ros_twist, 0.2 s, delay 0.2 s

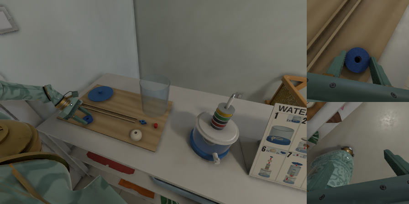R 296 -386 736, 0 0 -100, -13 -99 0, 110. L 296 609 808, 33 -45 -83, -80 -60 0, 51. Base. Head 36 42. Camera 150 49 1337, 60 44 -67, 59 -81 0

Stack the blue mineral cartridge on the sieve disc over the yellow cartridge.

right_twist: {linear: {x: 0.000, y: 0.000, z: 0.000}, angular: {x: 0.00, y: 0.00, z: 0.00}}
right_gripper: {position: 0.110}
left_twist: {linear: {x: 0.035, y: -0.090, z: 0.164}, angular: {x: 0.00, y: 0.01, z: 0.02}}
left_gripper: {position: 0.041}
cmd_vel: {linear: {x: 0.000, y: 0.000}, angular: {z: 0.00}}
head: {pan: 0.00, tilt: 0.00}
